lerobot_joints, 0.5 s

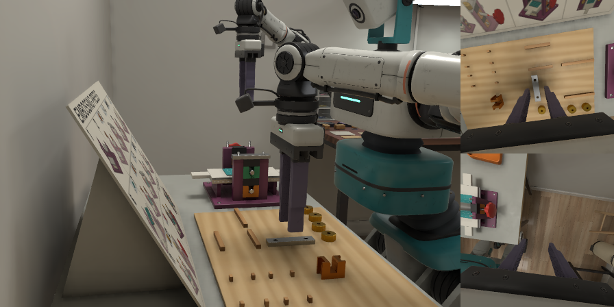R joints 153 70 -119 118 -57 108 -132, 314 -326 991, 0 0 -100, 1 -100 0, 60. L joints 108 65 -97 124 -78 93 -120, 363 267 850, 0 0 -100, 1 -100 0, 38. Torso joints 218. Base. Camera 602 976 1122, -18 -96 -21, -98 18 2
{"right_j1.pos": 152.7, "right_j2.pos": 70.1, "right_j3.pos": -118.6, "right_j4.pos": 118.4, "right_j5.pos": -57.2, "right_j6.pos": 108.0, "right_j7.pos": -132.1, "right_grip.pos": 47, "left_j1.pos": 108.2, "left_j2.pos": 65.0, "left_j3.pos": -97.1, "left_j4.pos": 124.2, "left_j5.pos": -78.4, "left_j6.pos": 93.4, "left_j7.pos": -120.3, "left_grip.pos": 30, "t1.pos": 218.2, "forward.pos": 0.0, "left.pos": 0.0, "turn_left.pos": 0.0}

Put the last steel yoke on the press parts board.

{"right_j1.pos": 152.6, "right_j2.pos": 70.2, "right_j3.pos": -118.7, "right_j4.pos": 118.6, "right_j5.pos": -57.4, "right_j6.pos": 107.8, "right_j7.pos": -132.1, "right_grip.pos": 47, "left_j1.pos": 112.9, "left_j2.pos": 49.1, "left_j3.pos": -93.5, "left_j4.pos": 119.2, "left_j5.pos": -70.0, "left_j6.pos": 94.8, "left_j7.pos": -109.0, "left_grip.pos": 30, "t1.pos": 219.9, "forward.pos": 0.1, "left.pos": 0.0, "turn_left.pos": 0.0}
